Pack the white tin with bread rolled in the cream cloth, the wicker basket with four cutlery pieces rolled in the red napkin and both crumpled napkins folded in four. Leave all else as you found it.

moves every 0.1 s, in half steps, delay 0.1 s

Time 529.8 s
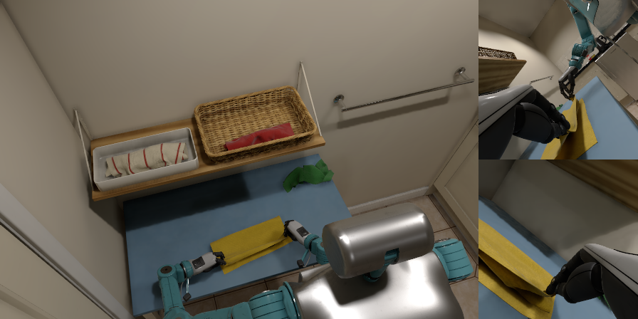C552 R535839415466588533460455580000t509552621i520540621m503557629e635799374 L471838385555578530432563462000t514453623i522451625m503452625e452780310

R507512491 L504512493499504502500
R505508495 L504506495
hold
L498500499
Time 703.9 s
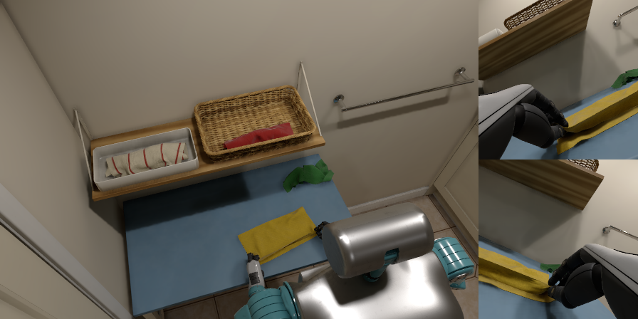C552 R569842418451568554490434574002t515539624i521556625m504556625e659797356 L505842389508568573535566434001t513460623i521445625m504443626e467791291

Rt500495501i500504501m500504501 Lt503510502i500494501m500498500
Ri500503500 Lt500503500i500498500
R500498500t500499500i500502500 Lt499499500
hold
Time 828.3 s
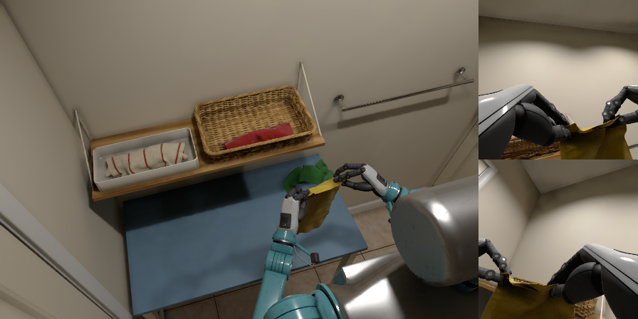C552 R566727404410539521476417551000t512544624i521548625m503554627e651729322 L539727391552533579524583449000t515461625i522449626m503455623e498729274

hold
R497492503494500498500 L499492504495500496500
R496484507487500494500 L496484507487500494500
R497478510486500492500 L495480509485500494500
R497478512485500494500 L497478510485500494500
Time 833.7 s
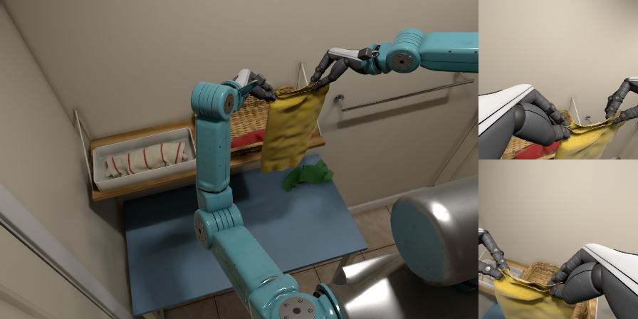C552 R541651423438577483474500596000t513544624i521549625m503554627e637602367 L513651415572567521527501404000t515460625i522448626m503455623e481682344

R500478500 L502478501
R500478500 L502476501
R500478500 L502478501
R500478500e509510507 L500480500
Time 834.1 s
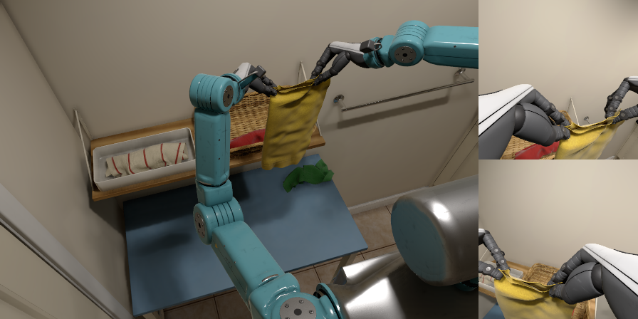C552 R541645423438577483474500596000t513544624i521549625m503554627e638602368 L513646415572567519526500404000t515460625i522448626m503455624e481678346

R500482500 L500484500
hold
R500496500500498500500
L498500499
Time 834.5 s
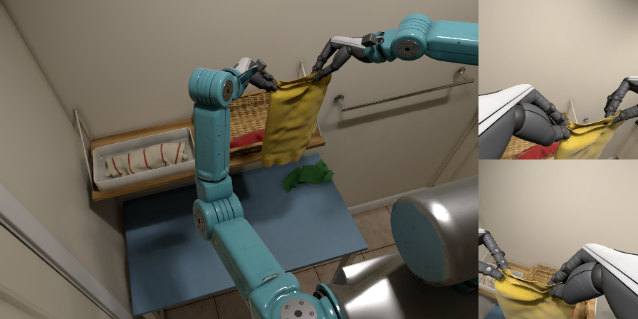C552 R541644423438577483473500596000t513544624i521549625m503554627e639604369 L513644415572567519526500404000t515460625i522448626m503455624e481676346

hold
hold
B503502500
B512507500
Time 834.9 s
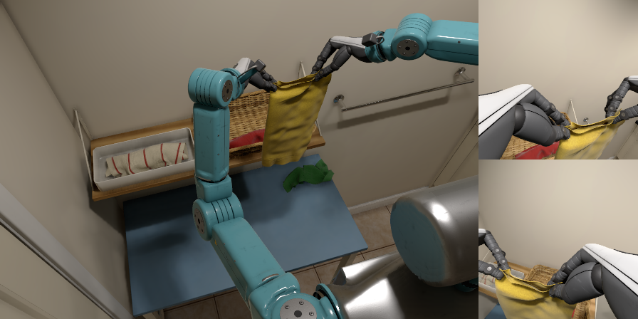C552 R541643423438577482473500596000t513544624i521549625m503554627e639604369 L513644415572567519526500404000t515460625i522448626m503455624e481676347

B524515500
B535523500
B543528500
B548531500
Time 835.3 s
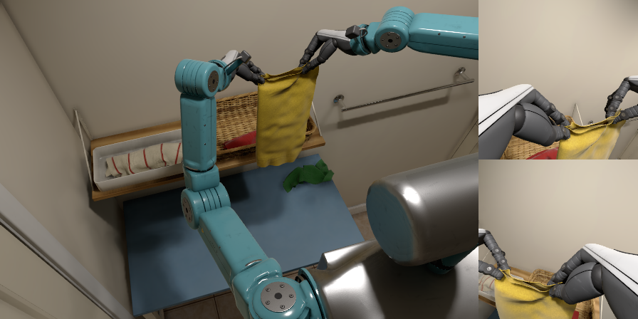C552 R529644434438577483473500596000t513544624i521549625m503554627e627604380 L500644426572567520526500404000t515460625i522448626m503455624e469676358

B549531500
B546529500
B540525500
B530519500
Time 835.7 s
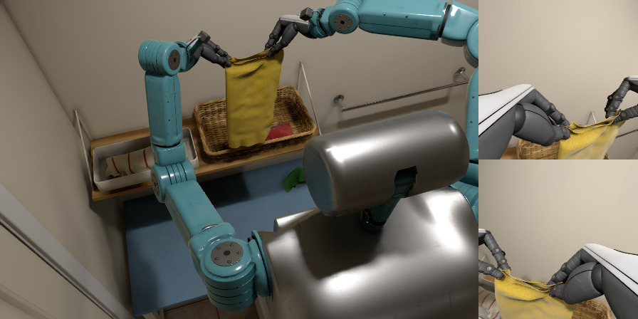C552 R510644451438577482473500596000t513544624i521549625m503554627e609604396 L482644443572567519526499404000t515460625i522448626m503455624e451676374

B519512500
hold
hold
L510496493
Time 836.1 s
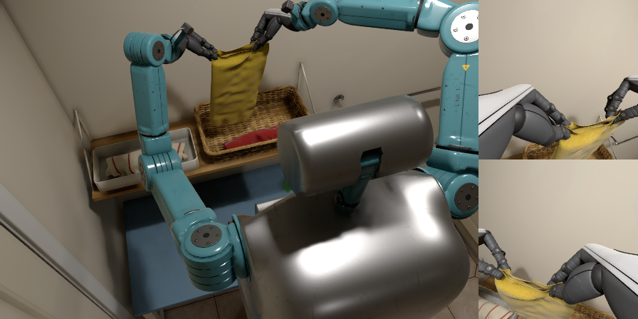C552 R506644454438577482473500596000t513544624i521549625m503554627e605604400 L478644447572566519526499404000t515460625i522448626m503455624e447676378

hold
hold
hold
hold
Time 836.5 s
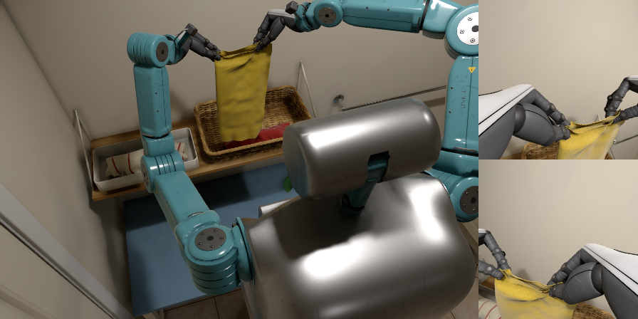C552 R506644454438577482473500596000t513544624i521549625m503554627e605604400 L478644447572567519526500404000t515460625i522448626m503455624e447676378

hold
hold
hold
hold
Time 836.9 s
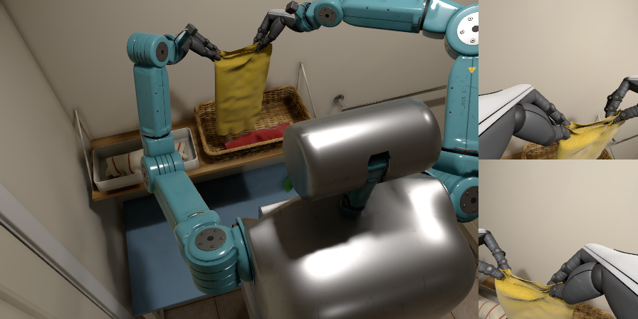C552 R506644454438577482473500596000t513544624i521549625m503554627e605604400 L478644446572567519526500404000t515460625i522448626m503455624e447676378

hold
hold
hold
hold
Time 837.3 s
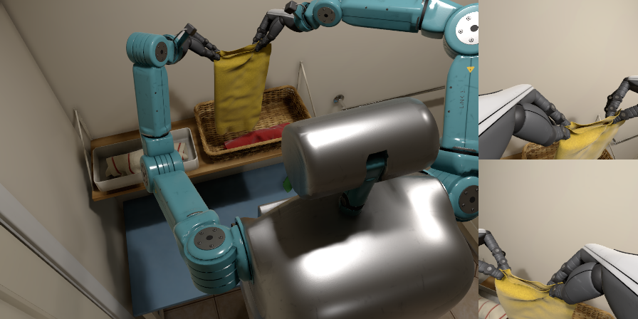C552 R506644454438577482473500596000t513544624i521549625m503554627e605604400 L478644446572567519526500404000t515460625i522448626m503455624e447676378

hold
hold
hold
hold
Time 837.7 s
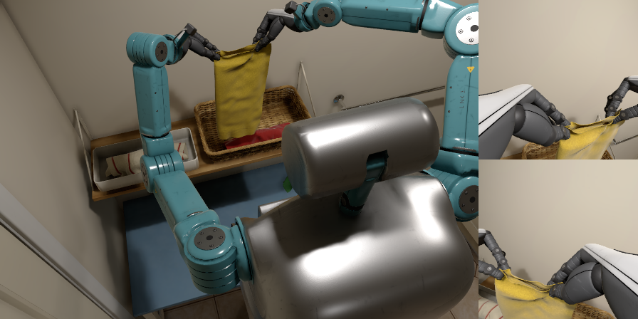C552 R506644454438577482473500596000t513544624i521549625m503554627e605604400 L478644446572567519526500404000t515460625i522448626m503455624e447676378

hold
hold
hold
R499508496 L501508496499500502500
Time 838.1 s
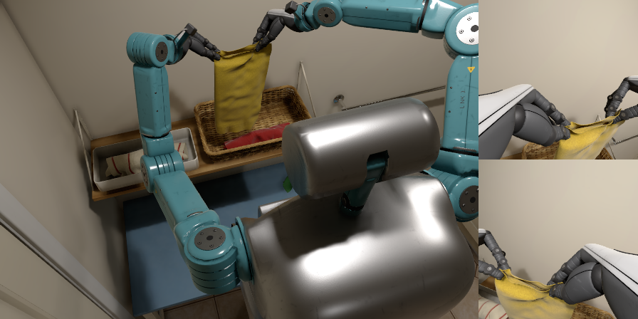C552 R506644454438577482473500596000t513544624i521549625m503554627e605604400 L478644446572567519526500404000t515460625i522448626m503455624e447676378

R500516494501500498500 L500514494
R500520492501500496500e501504502 L500520492499500502500
R500520492e503506505 L500520494499500502500
R499522496501500498500e503504505 L499522496499500504500
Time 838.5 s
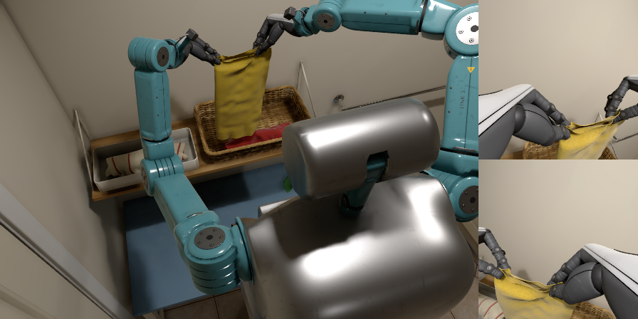C552 R506647452439578483473500596000t513544624i521549625m503554627e605604401 L478648445571568519526500404000t515460625i522448626m503455623e446679376

R501522498501500498500e501504504 L499522496
R501524498501502498500e498506506 L499524498499500502500
R499526496e500508506 L499526498499500502500
R499528498501500498500e501512511 L498526499
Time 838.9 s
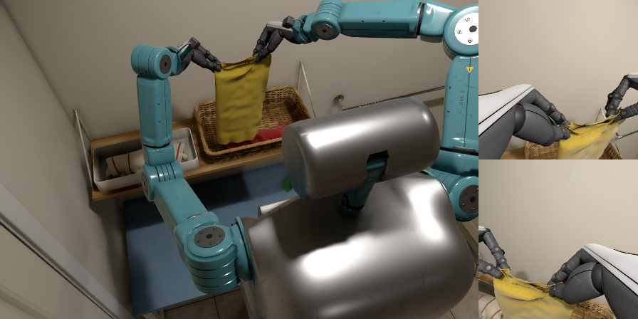C552 R506653452440578484473500596000t513544624i521549625m503554627e605605402 L478653444570569519526500404000t515460625i522448626m503455623e446683375

R499530502e502516515 L499530502
R499534504e501520517 L499532504
R498536508e501524519 L498536508
R497536512 L497536512
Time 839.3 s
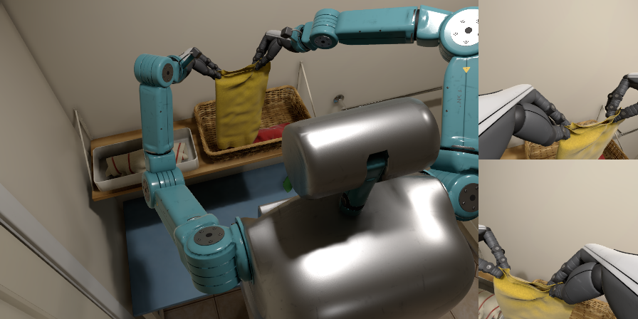C552 R506660453441579484473500596000t513544624i521549625m503554627e606610405 L478659445569569519526500404000t515460625i522448626m503455623e446687372

R496536513e495522517 L496536515
R495536519502500501500e497528520 L495536519504500501500
R493536525506500502500e495534524 L493536525506500502500
R491534531508500502500e494536523 L491536531508500502500
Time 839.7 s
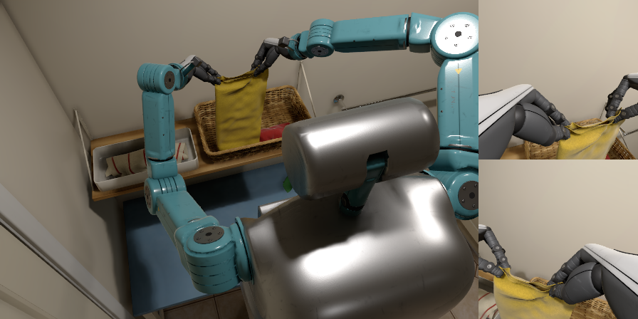C552 R505668457440579485473497596000t513544624i521549625m503554627e605615409 L477668450569569521526503404000t515460625i522448626m503455623e447692370

R490534535510500503500e492538523 L490534535510498503500
R490536535510500503500e492540523 L490534535512498503500
R491536533510500503500e486534519 L491536533510500503500
R490534535510502503500 L491536533510500503500
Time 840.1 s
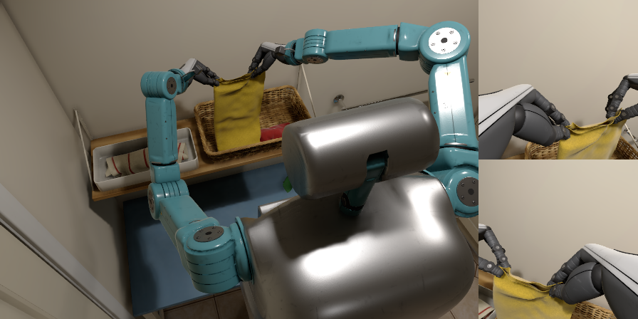C552 R503674464439579490473491596000t513544624i521549625m503554627e603623414 L475674456568569525526509404000t515460625i522448626m503455624e448695369

R490536535510502503500 L490536535510500503500
R491536533510500503500 L490534535510500503500
R493534533508500502500 L491534533508500502500
R493532533508500502500 L491534531508500502500
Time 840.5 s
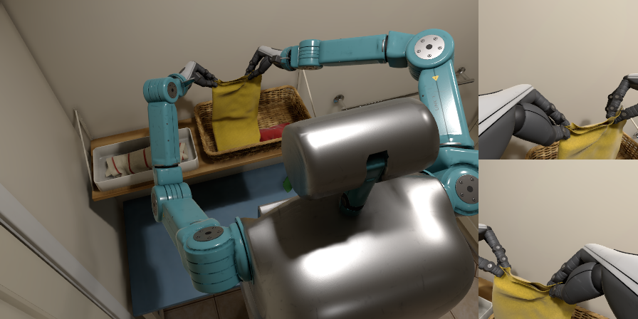C552 R501682471438578495473485595000t512544624i521549625m503554627e599630417 L473682464567568529526516405000t515460625i522448626m503455624e450697368

R491530531510500503500 L492532529508498502500
R492530527510500503500 L493530525510498503500
R494530523507502504500 L494530523510500503500
R494528521507502504500 L494528521508500502500
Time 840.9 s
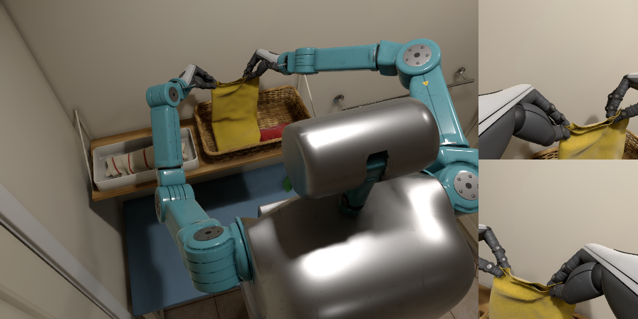C552 R499688477436577500474478594000t512544624i521549625m503554627e597638419 L471688469565568534526522406000t515460625i522448626m503455624e452699368

R496526522508500502500 L494526521506500502500
R495524519508500502500 L495524517508500502500
R495522517508500502500 L494524515508498502500e497502497
R496522515506500502500 L494524515506498502500e491500495
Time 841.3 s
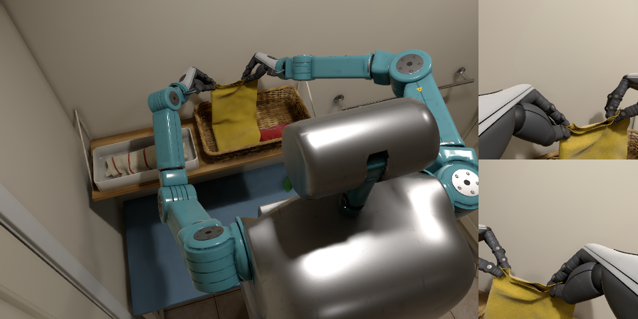C552 R498694481435576504474473593000t512544624i521549625m503554627e596646421 L470694474565567537526527407000t515460625i522448626m503455624e453700368

R496520513506500502500 L494522515506500502500e492498498
R496522513506500502500 L496520513508500502500
R496520513508500502500 L497518512
R497520512506500502500 L499520512506500502500
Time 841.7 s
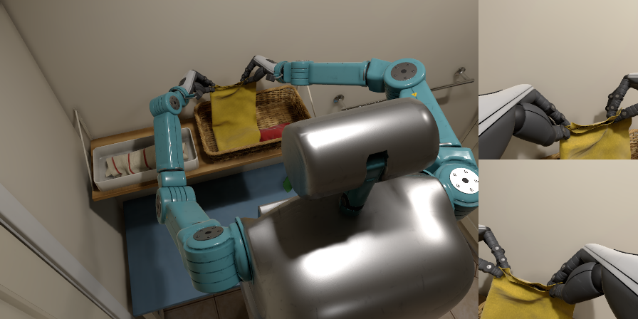C552 R497698484434575507474469591000t512544624i521549625m503554627e595653421 L469698477564566540525531409000t515460625i522448626m503455624e452700368

R499516510506500502500 L497516512506500502500
R498510506 L498512506
hold
hold
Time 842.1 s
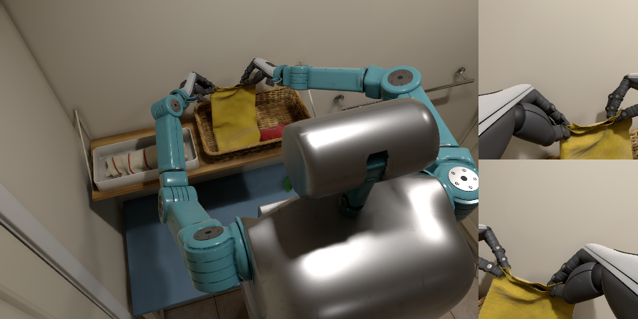C552 R497701486434574509474466591000t512544624i521549625m503554627e594657421 L469701478563565542525534409000t515460625i522448626m503455624e453700368

hold
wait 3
R498508506502500501500 L498506506504500501500
R497514512503502503500 L497514512506500502500e496496501
R497518512505502504500 L497518512e494494500
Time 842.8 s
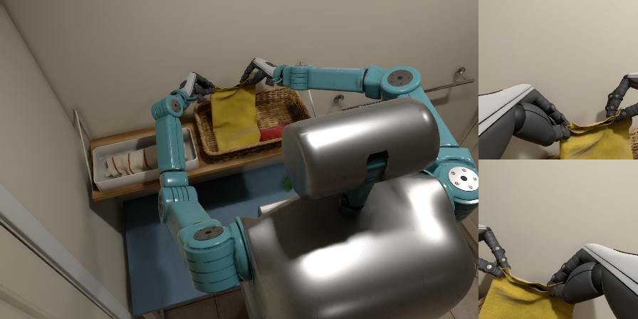C552 R497701486433574510475465590000t512544624i521549625m503554627e593659421 L469701479563565543525535410000t515460625i522448626m503455624e453700368

R499520510 L495518509503500503500e494496500
R500518506502500501500 L498516506e498500499
R501514502 L499514502
R502510492 L502510492
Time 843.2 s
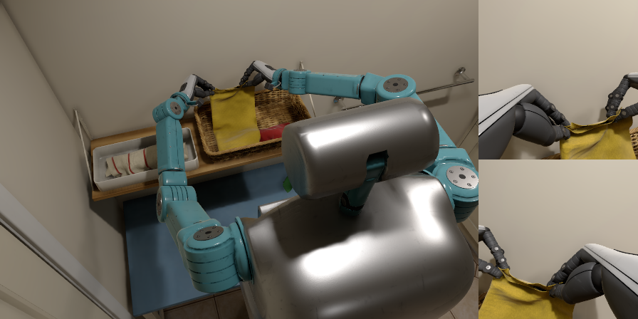C552 R496705488433573512476463590000t512544624i521549625m503554627e593664421 L468705481562565544524537411000t515460625i522448626m503455624e452699368

R504508485498500499500 L505510483496500499500
R509508474494500498500 L508508473494500498500
R512508466492500498500 L510508465492500498500
R511508461490500497500e527486501 L511510461490500497500
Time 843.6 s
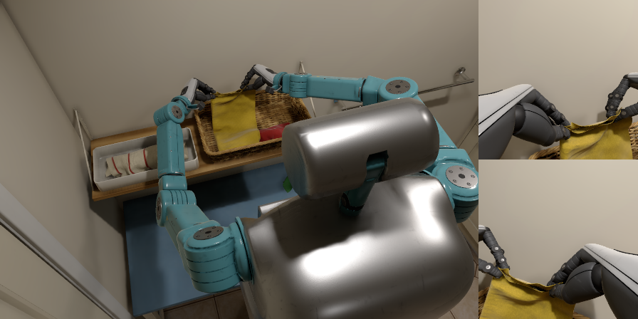C552 R498707484433574510475465591000t512544624i521549625m503554627e597665421 L469707476563566542525535410000t515460625i522448626m503455624e451703364

R510510463488500497500 L510510463490500497500
R510512463488500497500 L508510465488500497500
R510512463488500497500 L510512465487500496500
R510514465488500497500 L510514465488500497500
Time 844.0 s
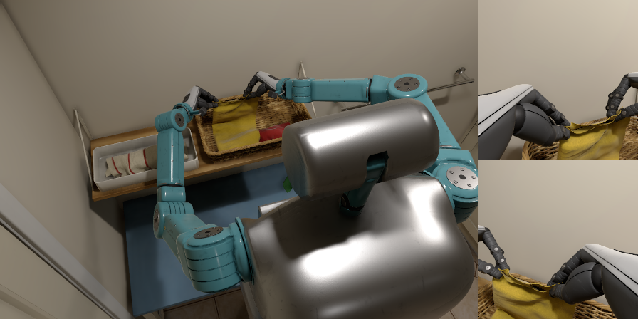C552 R500709476435576504475473593000t512544624i521549625m503554627e601662421 L471709469564567537526527407000t515460625i522448626m503455623e449707359

R510512470488500497500 L509512467490500497500
R508512473488498497500 L508512471490502497500
R506512477490498497500 L506512477490502497500
R506512479492500498500 L506512479490500497500
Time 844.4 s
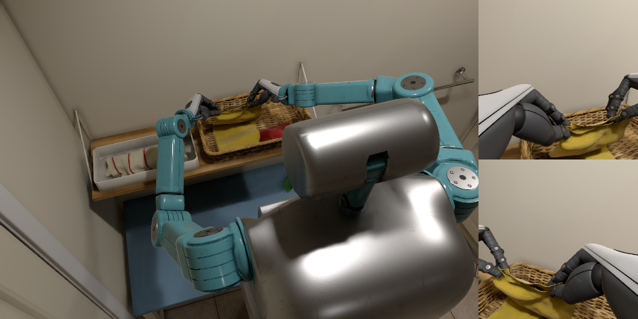C552 R501712470436577498474481595000t512544624i521549625m503554627e604661421 L473712462565569532526520405000t515460625i522448626m503455623e448710355

R505512481492500498500 L505512481492500498500
R505510483492500498500 L505510483494500498500
R504508485493500496500 L502510484494500498500
R504508487495500496500 L501508488494500498500
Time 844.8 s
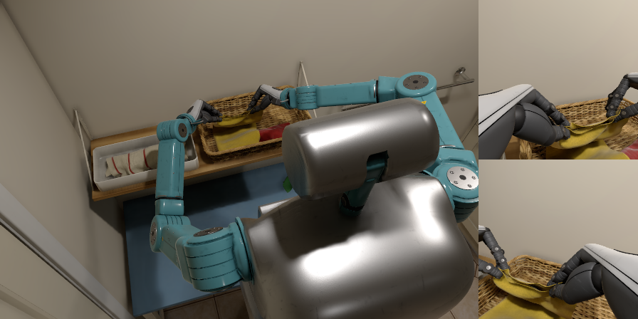C552 R503714465437578494474487596000t512544624i521549625m503554627e605661421 L475714458566569529526514405000t515460625i522448626m503455623e448711353

R503508490496500499500e500490500 L503508490494500498500
R502506494496500499500e500496500
Re500500500 L501502496
hold
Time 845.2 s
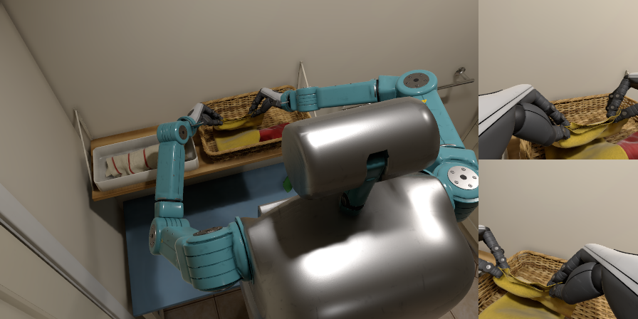C552 R503716464438578492474490596000t512544624i521549625m503554627e605660421 L475716456567569527527511404000t515460625i522448626m503455624e447712352

hold
hold
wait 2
R501502496 L501502496498500499500
R503504490498500499500 L502504492
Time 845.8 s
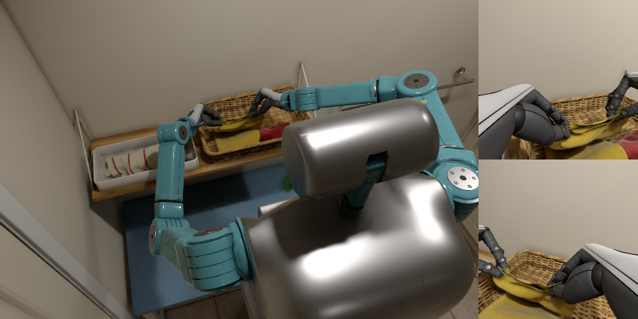C552 R503716463439578492474490596000t512544624i521549625m503554627e605660421 L475716456567569526527511404000t515460625i522448626m503455624e447712352

R503506488 L503506490496500499500
R503506490496500499500 L503506490
R503506490 L501506490496500499500
R503504490498500499500e504494499 L501504490
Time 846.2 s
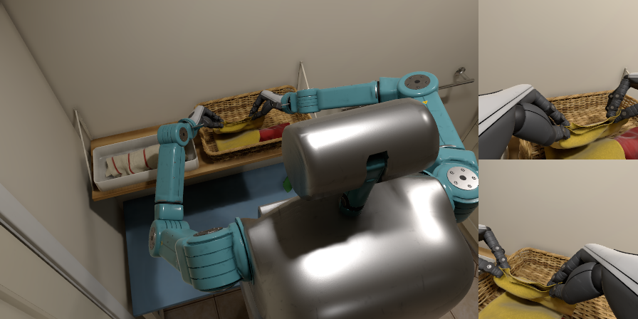C552 R504717461439579490474492596000t512544624i521549625m503554627e606661421 L476717454567569525527509404000t515460625i522448626m503455624e447713350

R503506490498500499500 L501504490496500499500
R503506490496500499500 L503506490
R503508490 L503506490498502499500
R503504490498500499500 L503506490498502499500
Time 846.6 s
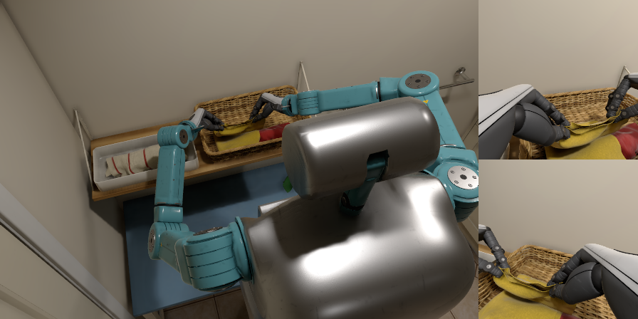C552 R504718459439579489473494596000t512544624i521549625m503554627e606660421 L476718451568570523527506404000t515460625i522448626m503455624e447713349

R503504490498500499500 L501506490496500499500
R503506490496500499500 L501506490
R503506490 L503504490498500499500
R503504490498500499500 L503504490498500499500
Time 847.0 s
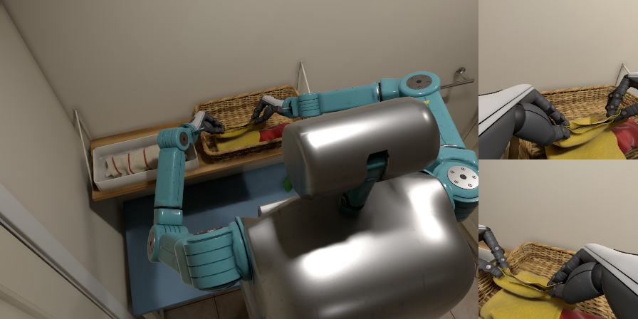C552 R505719457440579487473495596000t512544624i521549625m503554627e607661421 L477719449568570522526505404000t515460625i522448626m503455624e447714347

R503504490498500499500 L503504490498500499500
R503506490498500499500 L503506490498500499500
R503506490498500499500 L503506490498500499500
R503506490498500499500 L503506490496500499500
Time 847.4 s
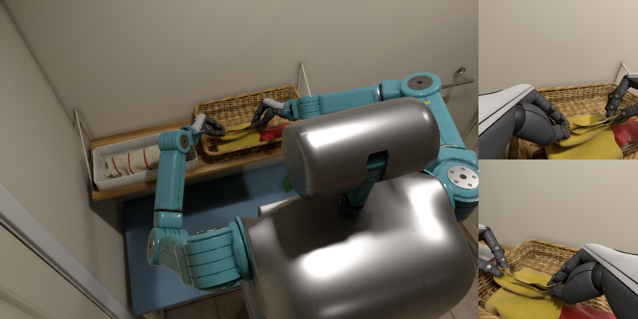C552 R505720455440579486473497596000t512544624i521549625m503554627e608662421 L477720447569570521526503404000t515460625i522448626m503455624e447715345

R503504490498500499500 L503506490
R503506490498500499500 L503506490
R503506488498500499500 L503504490498500499500
R503506488498500499500 L501504490
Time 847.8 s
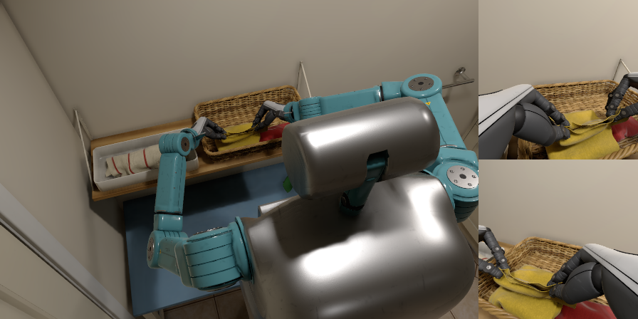C552 R506721453440579485473498596000t512544624i521549625m503554627e609663420 L478721445569570520526502404000t515460625i522448626m503455624e446715344

R503504490498500499500 L501506490498500499500
R502506492498500499500 L503508490
R502508492498500499500 L502506492
R502508492 L502506492
